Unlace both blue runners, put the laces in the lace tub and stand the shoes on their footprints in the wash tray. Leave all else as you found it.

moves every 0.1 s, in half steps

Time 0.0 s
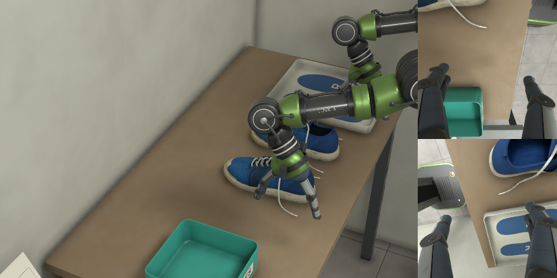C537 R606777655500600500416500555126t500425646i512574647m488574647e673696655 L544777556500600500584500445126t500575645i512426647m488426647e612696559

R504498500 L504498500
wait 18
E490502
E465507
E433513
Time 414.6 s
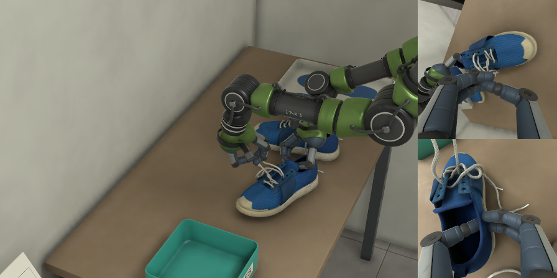C537 R550795611442575468454503589001t500486626i512501626m488507630e645706628 L528773590546585526416551482000t500497626i512502629m488496635e593704539

L520514550478490514500
L519508557473488519500
L514504546477490517500
L510502526
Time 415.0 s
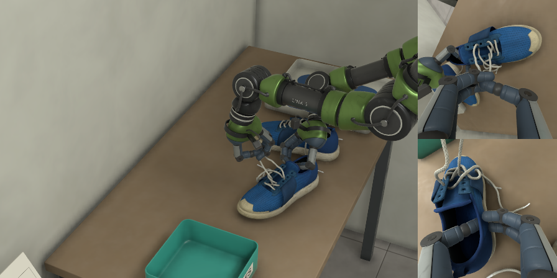C537 R551796611442575468454502589001t500486626i512501626m488507630e645706628 L530775597539590518414542473000t500497625i512502628m488496634e595704544

hold
hold
hold
hold
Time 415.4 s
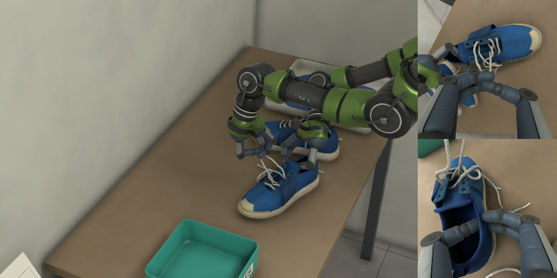C537 R551796612443575468453503588001t500486626i512501626m488507630e645706628 L531775599535592515413538470000t500497625i512502628m488496634e595704545

hold
hold
Li500510494m500516487
Lt500497496i500503497m500509490
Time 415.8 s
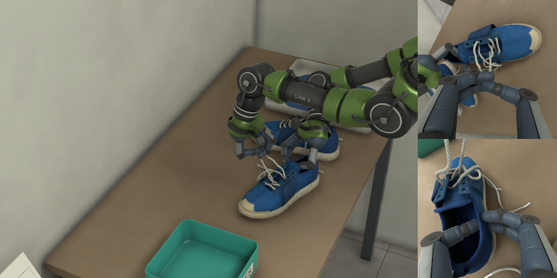C537 R551796612443575467453503588001t500486626i512501626m488507630e645706628 L531775599535592515413538470000t500497625i512502628m488496634e595704545

L500500500t500513502i500489501m500493496
Lt500523504i500476503m500483499
Lt500529505i500479503m500478498
Lt500529506m500479498
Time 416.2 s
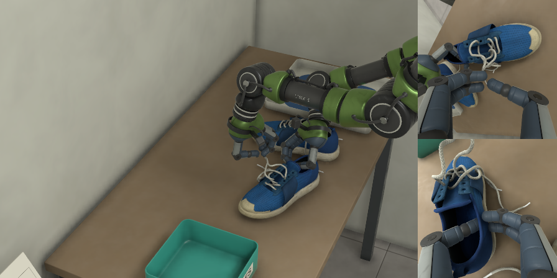C537 R551796612443575467453503588001t500486626i512501626m488507630e645706628 L531775599535592515413538470012t500514628i512486630m488484632e595704545

L502500499t500514502i500489501m500489499
Lt500504501m500497500
Lt500499500
L504500500
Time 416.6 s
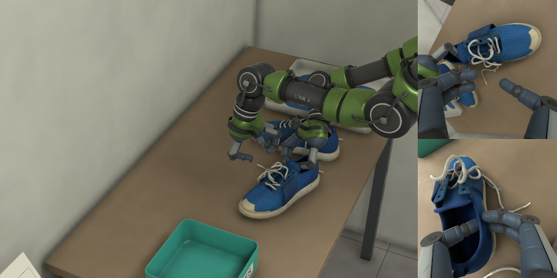C537 R552796612443575467453503588001t500486626i512501626m488507630e645706628 L531775599535592515413538470035t500527630i512476631m488474631e595704545

L506498499
L506486499i500499500
L508474499
L509474491501494497500
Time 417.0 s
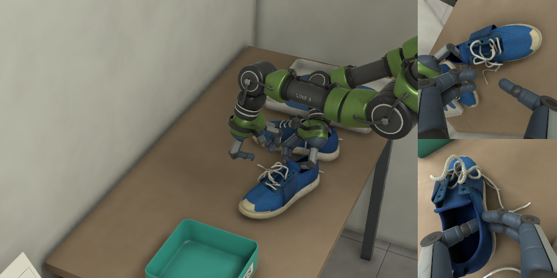C537 R552796612443575467453503588001t500486626i512501626m488507630e645706628 L532774599535592515413538470035t500527629i512475631m488475631e596704544

L511484482504486494500
L517510470504476489500
L524534461507470486500
L522538466506474489500
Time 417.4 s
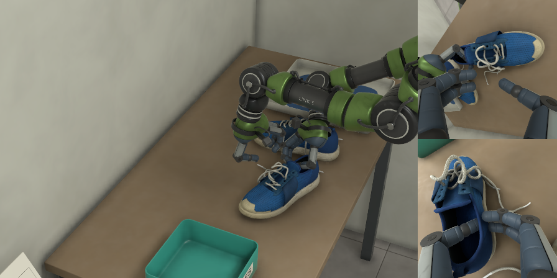C537 R552796612443575467453503588001t500486626i512501626m488507630e645706628 L535774596537590521418543462035t500527629i512475631m488475631e598706541

hold
L507510490
hold
hold
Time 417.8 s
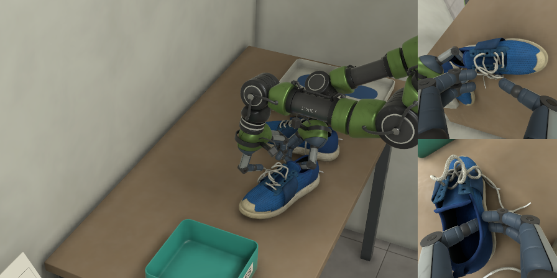C537 R552796612443575467453503588001t500486626i512501626m488507630e645706628 L536777593539589525422546457035t500527629i512475631m488475631e599706539

hold
L532510503494486501500t500493500i500505500m500508500
L560520506490476502500t500489500m500510500
L571530507490472502500t500495500i500505500m500505500
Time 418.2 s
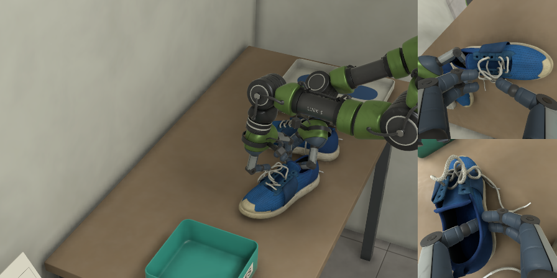C537 R552796612443575467453503588001t500486626i512501626m488507630e645706628 L541779594536590525426544450022t500520629i512479631m488482631e602707538

L563536509492478501500t500495500i500505500m500505500
L544538509494486501500i500505500
L529538511t500498499i500501499m500501499
L517528508t500493497i500504498m500505498
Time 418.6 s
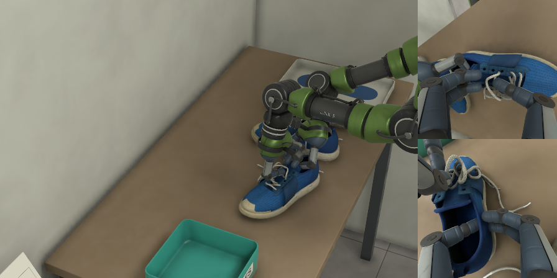C537 R552796612443575467453503588001t500486626i512501626m488507630e645706628 L549785595534591525430542443016t500517629i512483630m488484630e607708537

Lt500498499i500502499m500502499
L503506501t500495497i500505498m500505498
Lt500502502i500501501m500499501
hold
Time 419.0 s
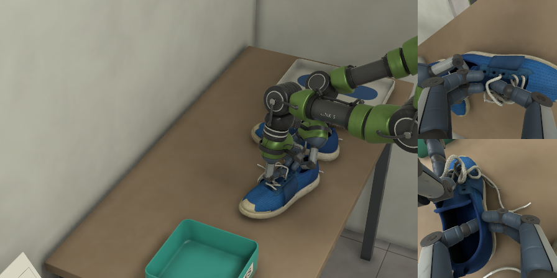C537 R552796612443575467453503588001t500486626i512501626m488507630e645706628 L549786596534591525430542442010t500514628i512486629m488487629e607708537

hold
Lt500496501i500504501m500504501
hold
Lt500495500i500505500m500505500
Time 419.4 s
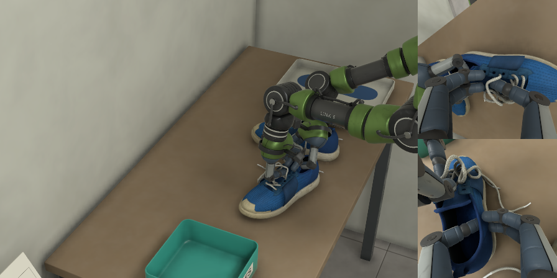C537 R552796612443575467453503588001t500486626i512501626m488507630e645706628 L549786596534591525430542442006t500511630i512488631m488489631e607708537

Lt500495500i500505500m500505500
Lt500495500i500505500m500505500
Lt500495500i500505500m500505500
Lt500495500i500505500m500505500
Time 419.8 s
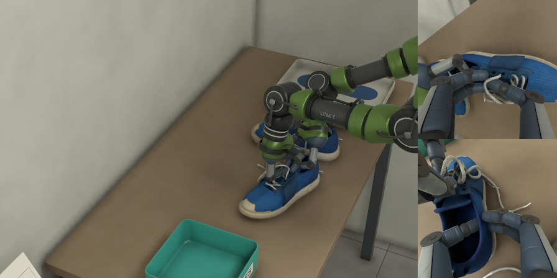C537 R552796612443575467453503588001t500486626i512501626m488507630e645706628 L549786596534591525430542443000t500506630i512494631m488494631e607708537

Lt500495500i500505500m500505500
Li500505500m500505500
Lt500496497i500503498m500503498
Lt500489492i500509494m500509494
Lt500483487i500513491m500513491
L499498498t500483486i500514491m500514490
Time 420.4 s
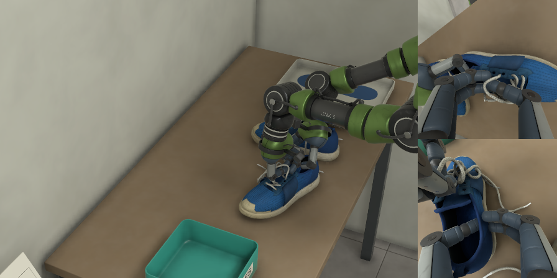C537 R552796612443575467453503588001t500486626i512501626m488507630e645706628 L549786596534591525430542443000t500502629i512497630m488498630e607708537

L497496499m500513491
L494492496t500486488i500512492
L491488495t500488490
L489482494m500511493
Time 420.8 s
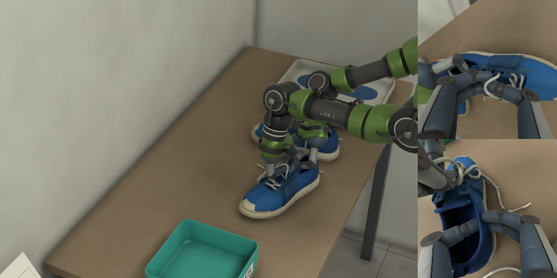C537 R552796612443575467453503588001t500486626i512501626m488507630e645706628 L548785595534591525430542443000t500499626i512499629m488500629e606708537

L486476493
L483472492
L480468489
L477464488
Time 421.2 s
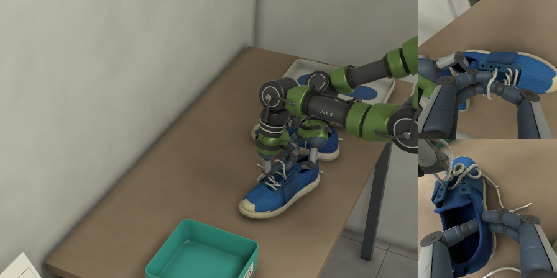C537 R552796612443575467453503588001t500486626i512501626m488507630e645706628 L546781594534591525430542443000t500499626i512499629m488500629e606708537

L475458487
L472456486
L471454485
L469454485
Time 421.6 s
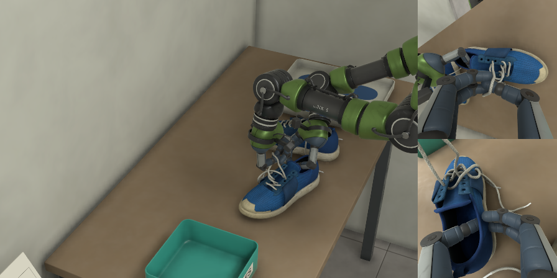C537 R552796612443575467453503588001t500486626i512501626m488507630e645706628 L542775592534591525430542443000t500499626i512499629m488500629e604708537

L468454484
L467454484
L462450484t500487490
L458448484t500486489i500512492m500511492
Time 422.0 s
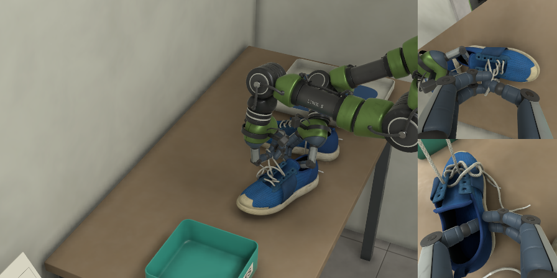C537 R551795612442575467453503588001t500487626i512502626m488507630e645706628 L538769590534591525430542442000t500500628i512499630m488500630e602707537

L453446484t500486488
L451442483i500513491m500512492
L450440481
L455446483m500513490
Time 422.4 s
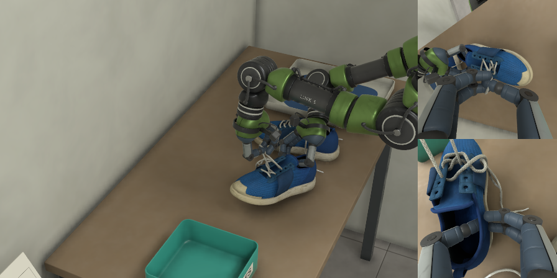C537 R550794612441574467454502589001t500487625i512504626m488507630e645706628 L533764588535590525430543442000t500500629i512498631m488500632e599706538

hold
hold
Lt500486486
L480474494
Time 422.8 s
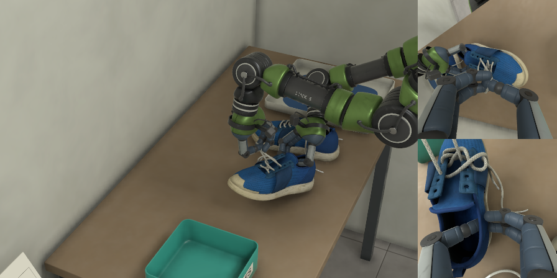C537 R550793612441574467454502589001t500487625i512504626m488506630e645706628 L531761587535590524430543443000t500500629i512499631m488499633e597706539

hold
hold
Lt500486487
hold
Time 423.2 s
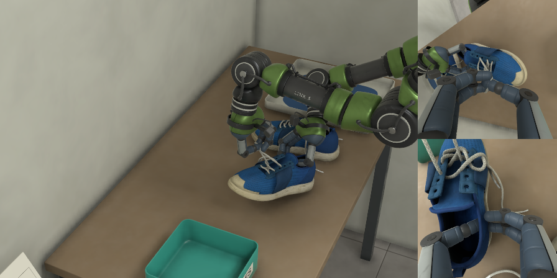C537 R550793612441574467453502588001t500487625i512504626m488506630e645706628 L530761586535591524430542443000t500499629i512499631m488499633e597706539

hold
hold
hold
hold
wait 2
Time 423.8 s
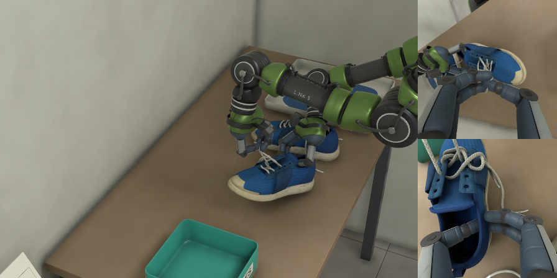C537 R550793612441574467453502588001t500487625i512504626m488506630e645706628 L530760586535591524430542443000t500499629i512499631m488499633e596706539

hold
hold
hold
hold
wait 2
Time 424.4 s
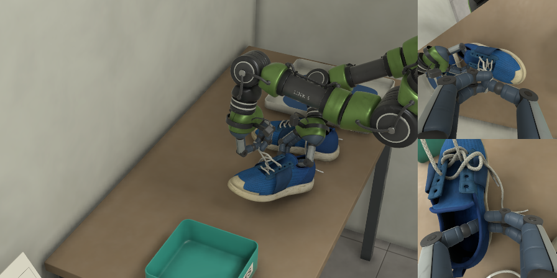C537 R549793612441574468453502588001t500487625i512504626m488506630e645706628 L529760586535591524430542443000t500499629i512499630m488499633e596706539

hold
L498496501
L503506503
L509516505
L514522507
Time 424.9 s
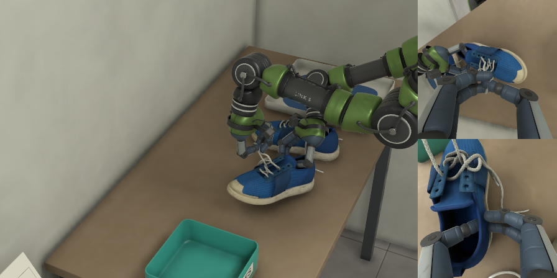C537 R550794611442575468454502589001t500487625i512503627m488506630e645706628 L530762586534591524430542443000t500499628i512499630m488500631e597706539

L517526508
L519528507
L519532509
L519538513
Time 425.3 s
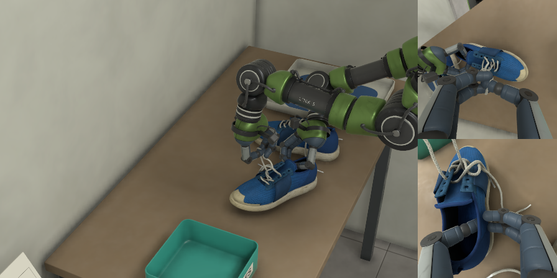C537 R551796611443575468454503589001t500486626i512502627m488506629e645706628 L533767588534591525430542443000t500498628i512499630m488501630e599707538

L516540521m500512491
L515542524
L511534519
hold
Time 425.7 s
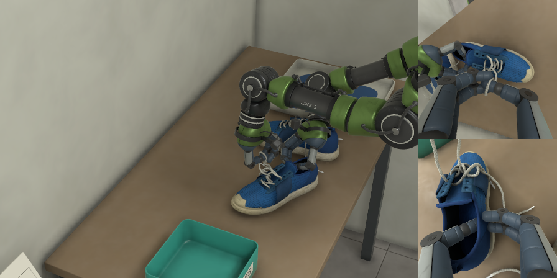C537 R551796611443575468454503589001t500486627i512501627m488506629e645706628 L534773591534591525430542443000t500498627i512499630m488501630e599706539

hold
hold
hold
hold
hold
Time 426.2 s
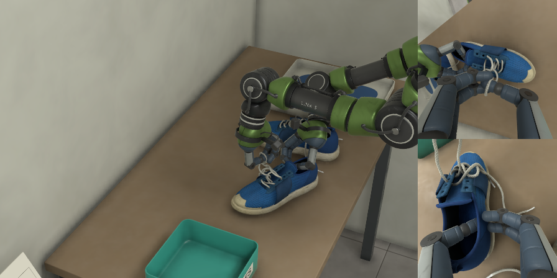C537 R551796611443575468454503589001t500486627i512501627m488506629e645706628 L535773591534591525430542443000t500498627i512499630m488501630e599706539

Lt500491491i500509493m500508493
L503500501t500505498i500496498m500495498
Lt500520501i500486500m500484500
Lt500524503i500481501m500479502
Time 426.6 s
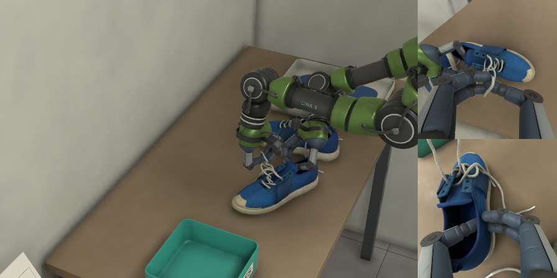C537 R551796611443575468453503588001t500485627i512501627m488507629e645706628 L535773591534591525430542443000t500507627i512493629m488494629e599706539

Lt500522504m500482502
Lt500514502i500485502m500485501
Li500491501
Lt500503500
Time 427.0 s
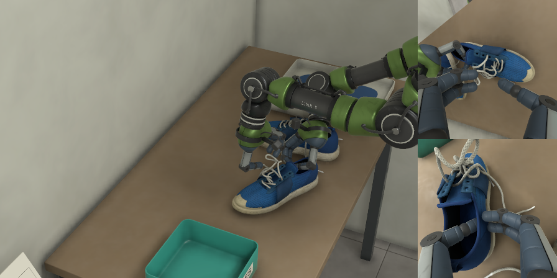C537 R552796611443575467453503588001t500485627i512501627m488507629e645706628 L535773591534591525430542443032t500526630i512476631m488476631e599706539

Lm500498500
hold
hold
L503500501
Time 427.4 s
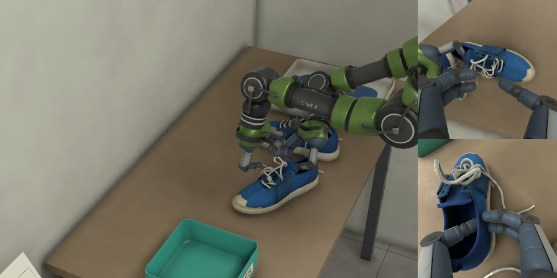C537 R552796612443575467453503588001t500485627i512501627m488507629e645706628 L535773591534591525430542443034t500526629i512475631m488475631e599706539

L505494502
L506482504
L505476502502500499500
L504480498504500498500
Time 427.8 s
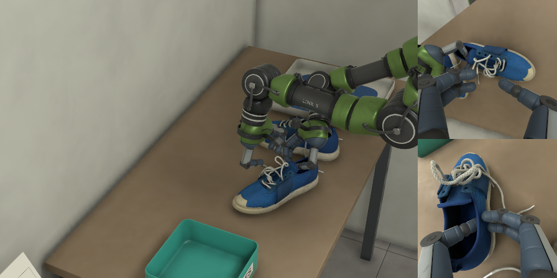C537 R552796612443575467453503588001t500485627i512501626m488507629e645706628 L536771592534591525430542443034t500526629i512475631m488475631e600707539

L506502495506500495500
L515536493508502490500
L517550494508502490500
L514540496
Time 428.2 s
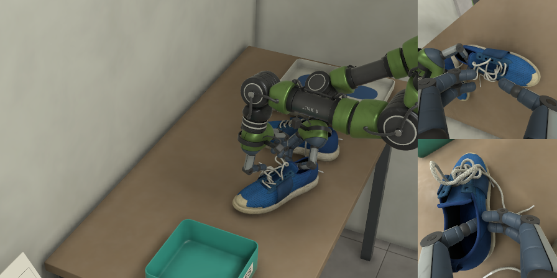C537 R552796612443575467453503588001t500485627i512501627m488507629e645706628 L538776591538588529431548445034t500526629i512475631m488475631e600707538

hold
hold
hold
hold
L500500500
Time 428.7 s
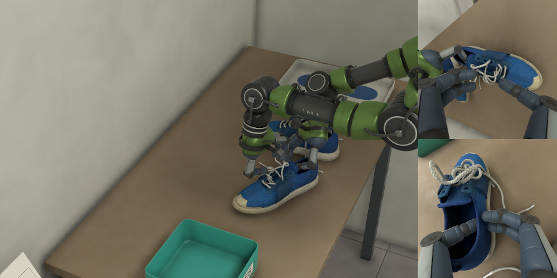C537 R552796612443575467453503588001t500485627i512501626m488507629e645706628 L538777591539587529432548445034t500526629i512475631m488475631e600707538

hold
hold
hold
hold
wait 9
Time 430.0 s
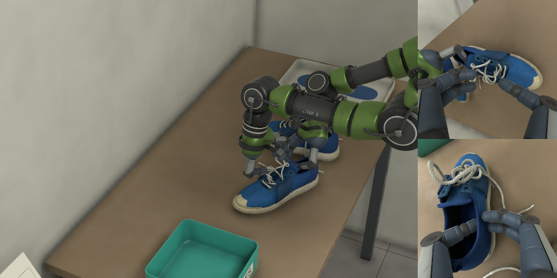C537 R552796612443575467453503588001t500485627i512501626m488507629e645706628 L538777591539587529432548445034t500526629i512475631m488475631e600707538

hold
hold
hold
hold
hold
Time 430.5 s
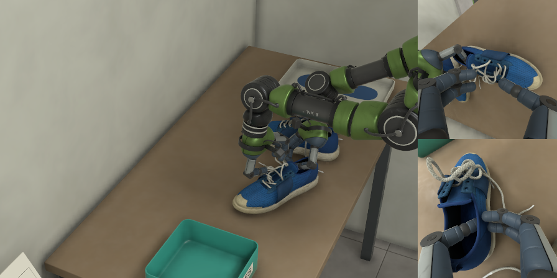C537 R552796612443575467453503588001t500485627i512501626m488507629e645706628 L538777591539587529432548445034t500526629i512475631m488475631e600707538

hold
hold
hold
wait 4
Lt500505506i500495505m500495505
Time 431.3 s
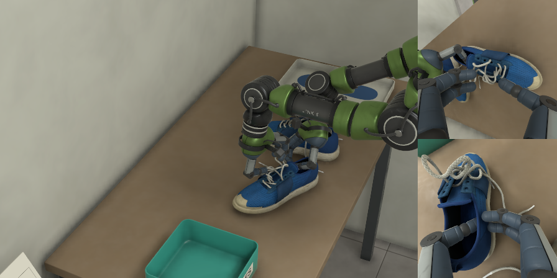C537 R552796612443575467453503588001t500485627i512501626m488507629e645706628 L538777591539587529432548445034t500526629i512475631m488475631e600707538

Lt500520514i500481513m500481513
Lt500537516i500464516m500464516
Lt500542510i500459511m500459511
Li500473504m500472504
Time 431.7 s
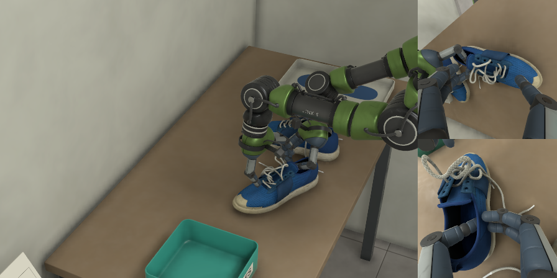C537 R552796612443575467453503588001t500485627i512500626m488507629e645706628 L538777591539587529432548445112t500565646i512436648m488436648e600707538

Lt500515500i500487500
Lt500506499i500493499m500493499
Lt500502500
hold
hold
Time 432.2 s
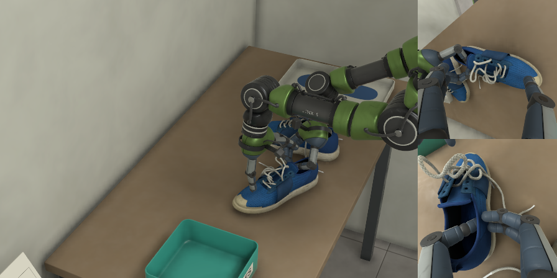C537 R552796612443575467453503588001t500485627i512500626m488507629e645706628 L538777591539587529432548445126t500575646i512426647m488426646e600707538

hold
hold
hold
hold
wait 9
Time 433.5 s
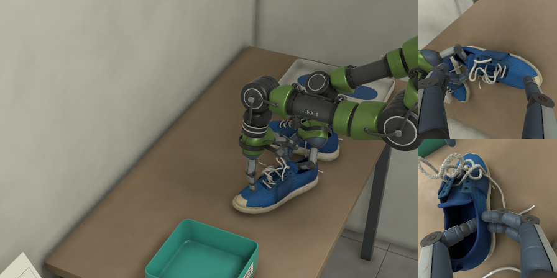C537 R552796612443575467453503588001t500485627i512500626m488507629e645706628 L538777591539587529432548445126t500575646i512425647m488425646e600707538

hold
hold
hold
hold
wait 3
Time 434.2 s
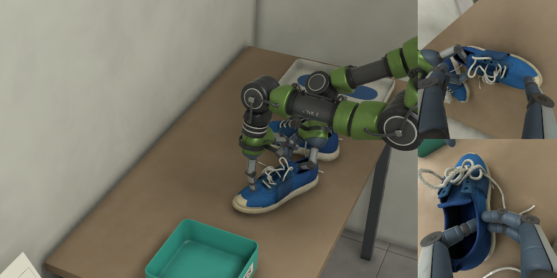C537 R552796612443575467453503588001t500485627i512500626m488507629e645706628 L538777591539587529432548445126t500575646i512425647m488425646e600707538

hold
hold
hold
hold
